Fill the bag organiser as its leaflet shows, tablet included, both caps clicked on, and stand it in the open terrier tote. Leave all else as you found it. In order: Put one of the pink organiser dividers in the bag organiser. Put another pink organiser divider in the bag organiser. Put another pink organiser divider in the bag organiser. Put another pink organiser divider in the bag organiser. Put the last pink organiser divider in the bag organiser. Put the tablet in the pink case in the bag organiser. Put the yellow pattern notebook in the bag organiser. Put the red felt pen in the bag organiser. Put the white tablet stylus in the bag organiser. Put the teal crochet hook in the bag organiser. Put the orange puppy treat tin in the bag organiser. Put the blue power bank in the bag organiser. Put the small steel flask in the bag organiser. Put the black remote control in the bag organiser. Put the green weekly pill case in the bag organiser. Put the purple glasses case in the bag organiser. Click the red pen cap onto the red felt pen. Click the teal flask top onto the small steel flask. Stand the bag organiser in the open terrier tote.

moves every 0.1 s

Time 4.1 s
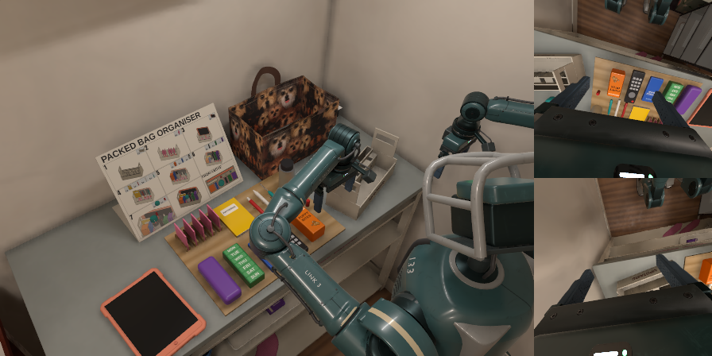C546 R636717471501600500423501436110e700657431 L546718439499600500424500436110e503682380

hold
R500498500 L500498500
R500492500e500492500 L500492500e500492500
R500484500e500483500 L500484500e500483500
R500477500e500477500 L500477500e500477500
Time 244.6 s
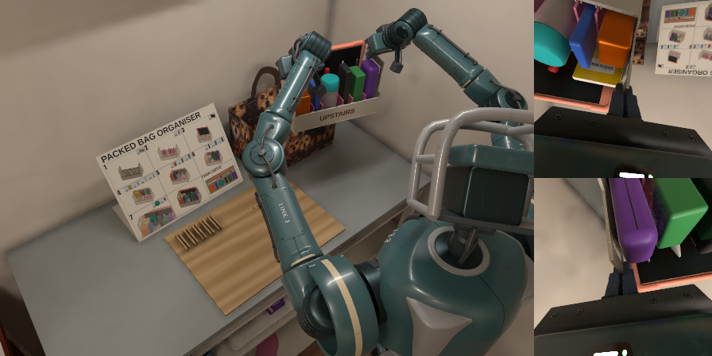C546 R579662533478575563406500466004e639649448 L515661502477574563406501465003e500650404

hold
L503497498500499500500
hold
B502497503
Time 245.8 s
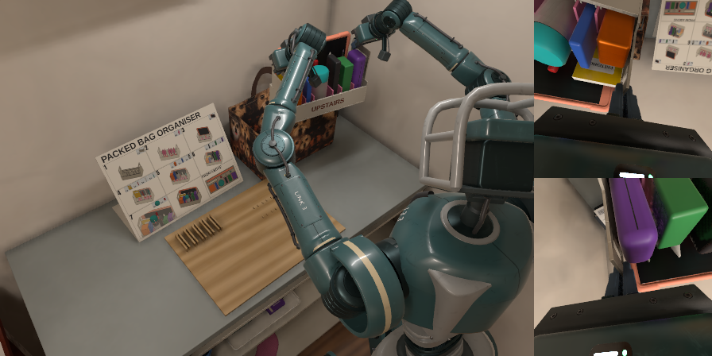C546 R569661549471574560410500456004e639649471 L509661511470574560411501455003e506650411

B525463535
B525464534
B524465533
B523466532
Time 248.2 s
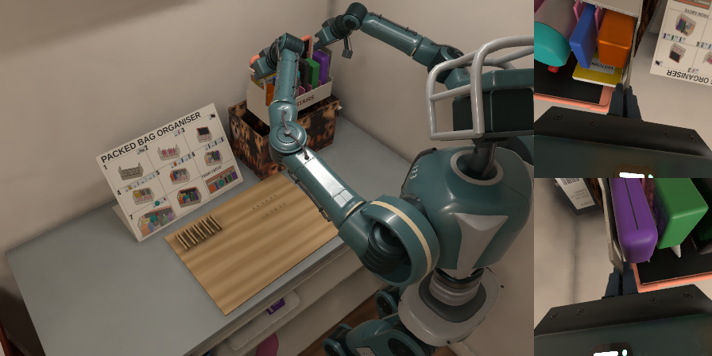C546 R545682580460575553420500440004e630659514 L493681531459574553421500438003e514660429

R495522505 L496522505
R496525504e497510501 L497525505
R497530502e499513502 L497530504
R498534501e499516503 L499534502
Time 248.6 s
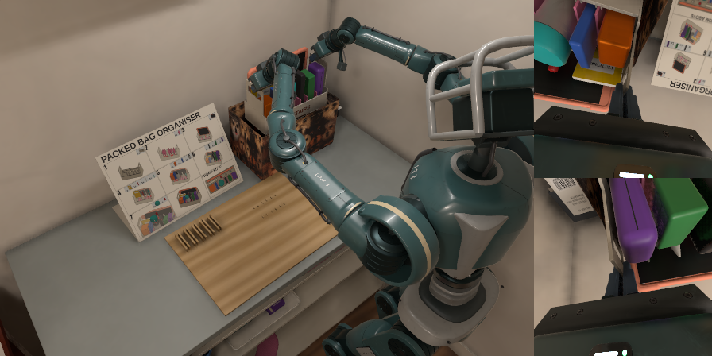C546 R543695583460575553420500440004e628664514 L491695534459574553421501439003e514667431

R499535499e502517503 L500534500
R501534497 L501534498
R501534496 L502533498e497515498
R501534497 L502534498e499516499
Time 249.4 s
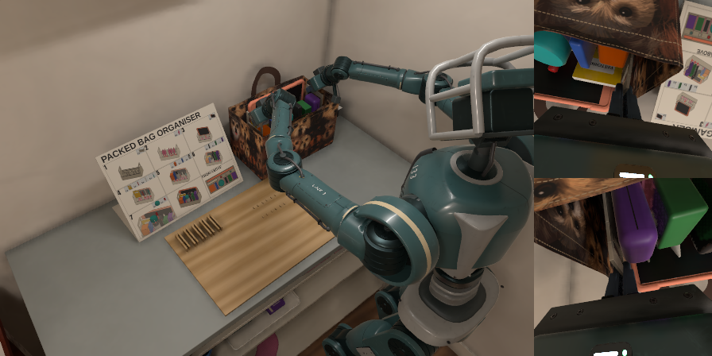C546 R542727584460575554420500440004e628679515 L490727535459574553421500439003e513682430

R500523497 L501523498
R500516496 L502516498
R500510496 L501510498
R500508497 L502508499
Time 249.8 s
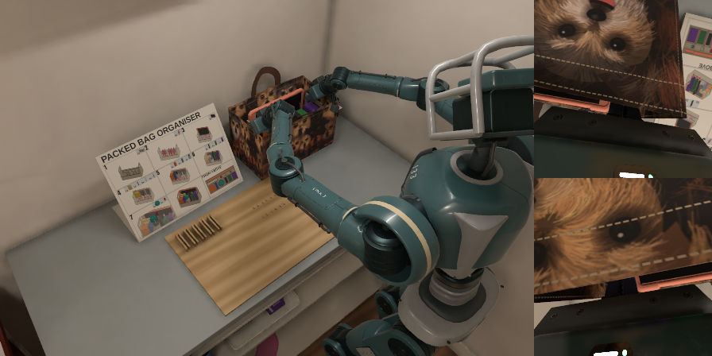C546 R543736584461575554420501440004e627684514 L490735535459574553421500439003e514687430

R500507497 L502507499
R500508497 L502508499
R500507497 L501506499
L501505498
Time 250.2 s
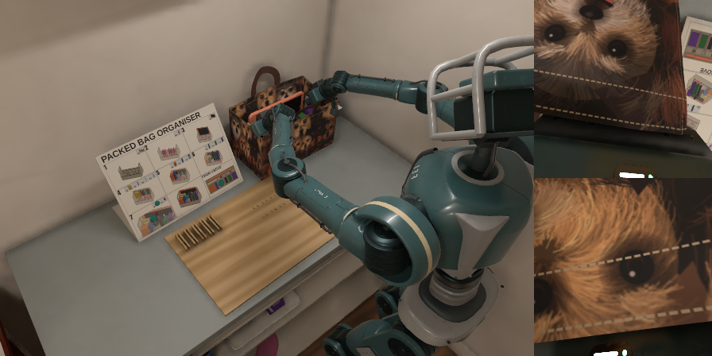C546 R543739584460574554420500440004e626686513 L490738535459574553421500439003e516689431

R499504497500499500500
L501505499
R500503497
Re501497502
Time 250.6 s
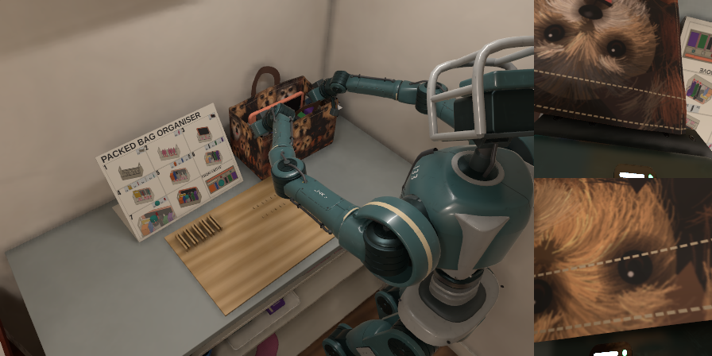C546 R543739584460574554420500440004e626686513 L490738535459574553421500439003e516689431

hold
hold
hold
R500503499500499500511 L500503499500499499511
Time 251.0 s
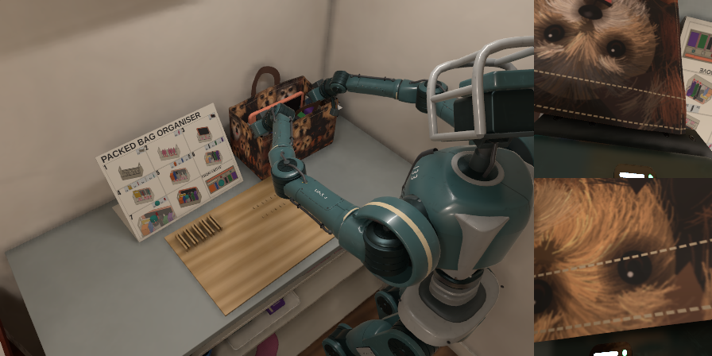C546 R543739584460574553420500440004e626685514 L490738535459574553421500439003e516689431

R501500501 L499500499
L499499499
R502499501 L498497499
R501489500 L499488499
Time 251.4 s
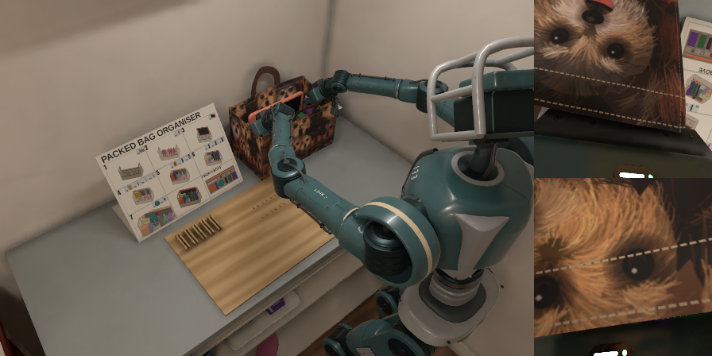C546 R543738584460574553420500439015e626685514 L490737534459574553421501438014e515689431

R501474500 L500475499
R501460500 L500461499e493480498
R501454500500500499500 L500453500e494474498
R500449500e502475501 L500448499e495471498
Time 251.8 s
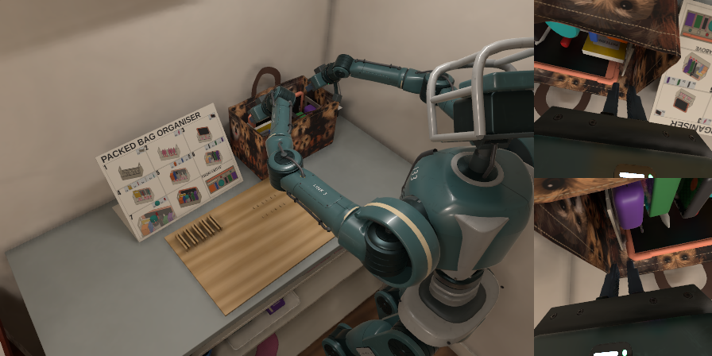C546 R543721584460574553421500439015e628679515 L490720534459574553421501438014e513681430

R501446500e500474501 L501447499
R501444499e501472499 L501445499500500500500
R502448498 L502448498
R501456498 L501456498
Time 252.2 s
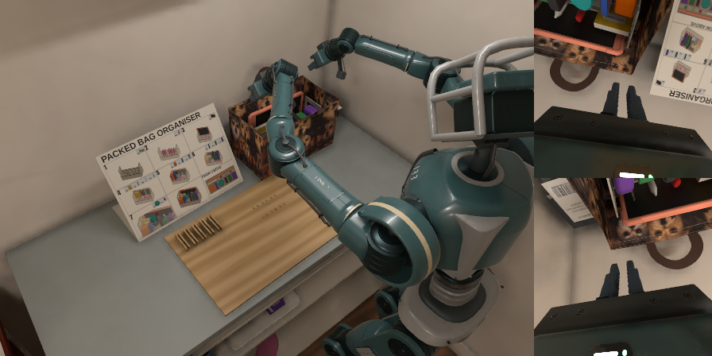C546 R544699583460575553421500439015e629668515 L490698534459574553421501438014e513670430

R500467499 L501467499
R500483500 L501483500
R500495500 L500494500
R500500500
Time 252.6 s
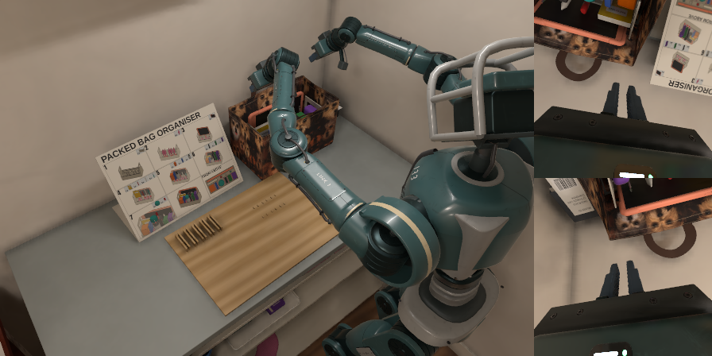C546 R544693583460575553421500439015e628664514 L491691533459574553421501438014e514666431

hold
hold
hold
hold
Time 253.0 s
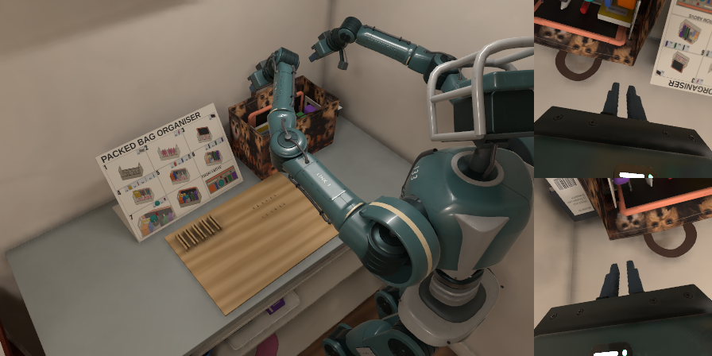C546 R544693583460575553421500439015e628664514 L491691533459574553421501438014e514666431

hold
hold
hold
hold
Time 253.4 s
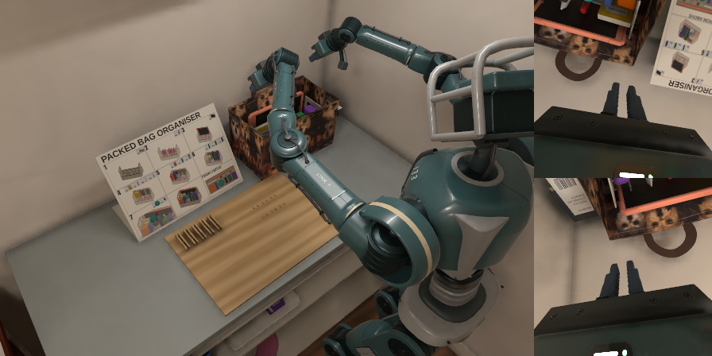C546 R544693583460575553421500439015e628664514 L491691533459574553421501438014e514666431

done
